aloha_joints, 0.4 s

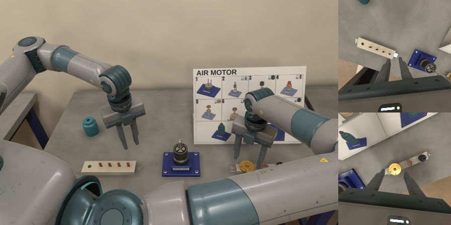R joints 109 66 -121 108 -87 74 -125, 543 -438 910, 0 0 -100, -27 -96 0, 70. L joints 96 11 -91 117 -85 88 -29, 442 -45 987, 1 -1 -100, 72 -70 1, 30. Torso joints 698. Base. Camera -98 -412 1654, 71 28 -65, 32 -94 -6
[1.675, 0.197, -1.582, 2.046, -1.491, 1.530, -0.498, 0.23, 1.894, 1.143, -2.115, 1.877, -1.517, 1.295, -2.177, 0.54, 0.698, 0.000, 0.000, 0.000]

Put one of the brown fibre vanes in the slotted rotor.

[1.637, 0.432, -1.645, 2.324, -1.564, 1.497, 0.367, 0.18, 1.894, 1.143, -2.115, 1.876, -1.518, 1.295, -2.177, 0.54, 0.698, 0.000, 0.000, 0.000]
